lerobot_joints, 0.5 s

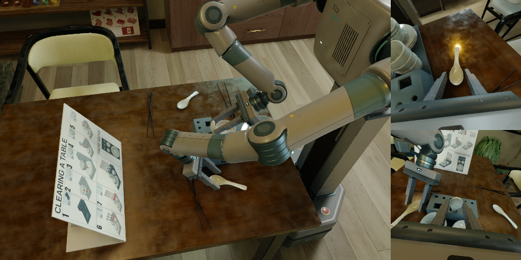R joints 84 -2 -132 124 -151 105 143, 517 -8 129, 79 -9 -60, -7 -100 6, 40. L joints 72 10 -110 52 104 -96 -159, 561 157 20, -57 22 -79, 37 93 0, 57. Torso joints 796. Base. Camera 809 712 1039, -18 -61 -77, -97 26 2
{"right_j1.pos": 84.3, "right_j2.pos": -1.6, "right_j3.pos": -131.7, "right_j4.pos": 123.9, "right_j5.pos": -151.5, "right_j6.pos": 105.0, "right_j7.pos": 142.6, "right_grip.pos": 32, "left_j1.pos": 72.0, "left_j2.pos": 10.1, "left_j3.pos": -109.8, "left_j4.pos": 52.0, "left_j5.pos": 103.7, "left_j6.pos": -96.4, "left_j7.pos": -159.3, "left_grip.pos": 45, "t1.pos": 796.3, "forward.pos": 0.0, "left.pos": 0.0, "turn_left.pos": 0.0}

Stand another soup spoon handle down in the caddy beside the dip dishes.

{"right_j1.pos": 84.3, "right_j2.pos": -1.6, "right_j3.pos": -131.6, "right_j4.pos": 124.0, "right_j5.pos": -151.4, "right_j6.pos": 105.0, "right_j7.pos": 142.6, "right_grip.pos": 40, "left_j1.pos": 72.0, "left_j2.pos": 10.1, "left_j3.pos": -109.7, "left_j4.pos": 51.7, "left_j5.pos": 103.7, "left_j6.pos": -96.5, "left_j7.pos": -159.5, "left_grip.pos": 17, "t1.pos": 796.4, "forward.pos": 0.1, "left.pos": 0.1, "turn_left.pos": 0.0}
